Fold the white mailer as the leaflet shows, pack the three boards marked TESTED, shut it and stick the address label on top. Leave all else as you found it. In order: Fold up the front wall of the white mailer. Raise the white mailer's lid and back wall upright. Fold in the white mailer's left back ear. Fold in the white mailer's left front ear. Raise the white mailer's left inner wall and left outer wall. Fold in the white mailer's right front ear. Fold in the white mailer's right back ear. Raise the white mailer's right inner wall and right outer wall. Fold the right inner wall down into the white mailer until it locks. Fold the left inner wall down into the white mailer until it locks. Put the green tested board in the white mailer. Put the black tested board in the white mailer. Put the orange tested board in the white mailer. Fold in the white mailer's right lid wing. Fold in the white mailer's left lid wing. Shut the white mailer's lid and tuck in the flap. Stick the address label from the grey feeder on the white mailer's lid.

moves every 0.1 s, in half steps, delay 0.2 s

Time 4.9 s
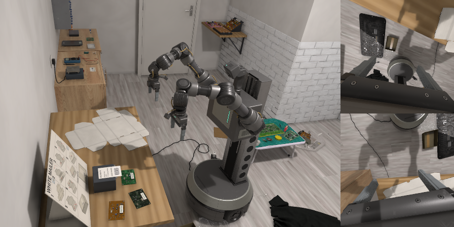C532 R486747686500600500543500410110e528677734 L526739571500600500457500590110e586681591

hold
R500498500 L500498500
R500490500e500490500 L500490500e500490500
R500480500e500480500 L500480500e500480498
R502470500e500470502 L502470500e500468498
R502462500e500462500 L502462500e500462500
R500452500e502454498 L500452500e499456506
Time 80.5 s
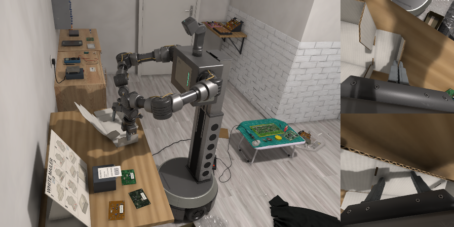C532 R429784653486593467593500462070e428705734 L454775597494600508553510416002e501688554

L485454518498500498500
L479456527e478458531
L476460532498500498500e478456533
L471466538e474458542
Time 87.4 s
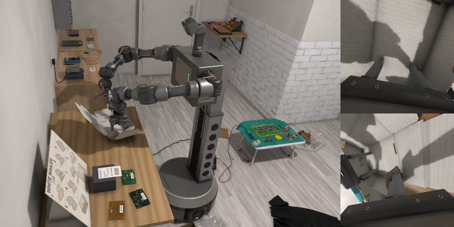C532 R420777667534577446459564565000e428700755 L434785629495600507585500553069e481691591

R536500478
R537508488
R538512492
R538514494
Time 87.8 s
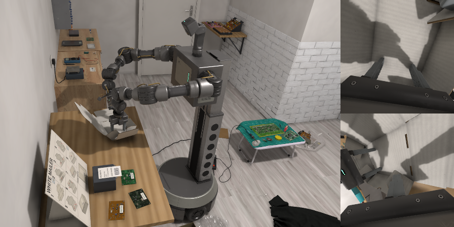C532 R427776661534577446459564565000e428701752 L434785629495600507585500553069e481691591

R533514498
R520512500
R502506500
R470492499
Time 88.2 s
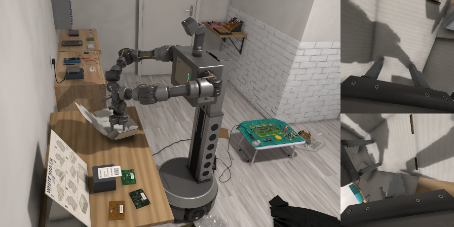C532 R435778660534577446459564565000e429704754 L434785629495600507585500553069e481691591

R439482501
R415484520500502500500
R404496538500504502500
R396502547494510509500e504484523
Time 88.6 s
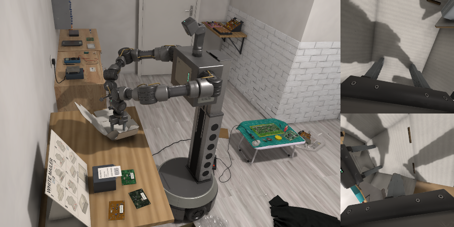C532 R428776661534577445459564565000e428703753 L434785629495600507585500553069e481691591

R392504548487516516500e506494538
R391506544484522522500
R390508535486522522500
R386508512489518516500
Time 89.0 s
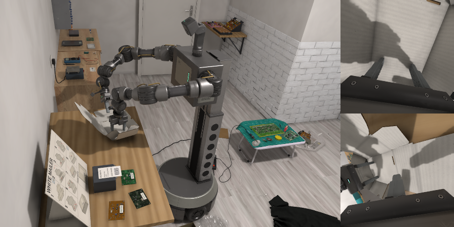C532 R407776670524575439459565564000e429699757 L434785629495600507585500553069e481691591

R389510486492512511500
R398512456
R414512434
R455510413
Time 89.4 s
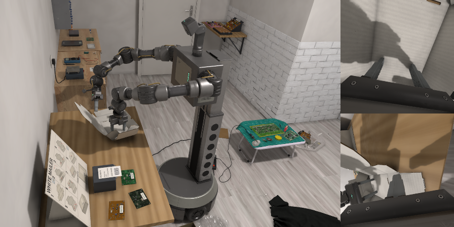C532 R385777672509572431460565564000e429702756 L434785629496600507585500553069e481691591

R498512408
R532514447
R548514494
R550510529500502500500
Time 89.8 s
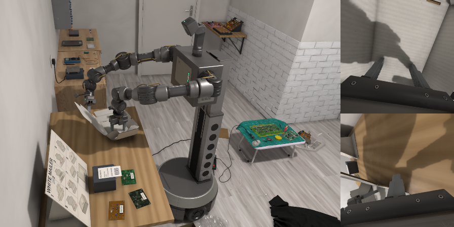C532 R379779656508572431459565564000e427704732 L434785629495600507585500553069e481691591

R557508532
R560506531
R557496520
R556488514
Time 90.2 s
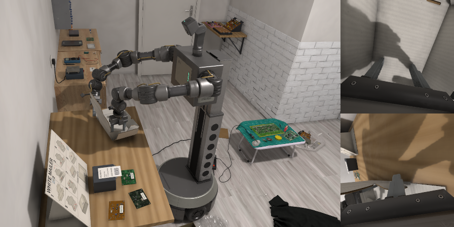C532 R391779661507572431460565564000e428706749 L434785629496600507585500553069e481691591

R558492504
R557498490
R551500475
R542498457e497502485
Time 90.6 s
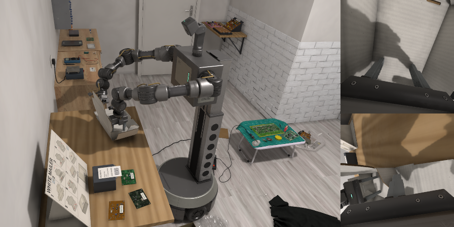C532 R401777663507572431460565564000e430706758 L434785629496600507585500553069e481691591

R527496448e493498470
R511496447
R501500451
R494506454
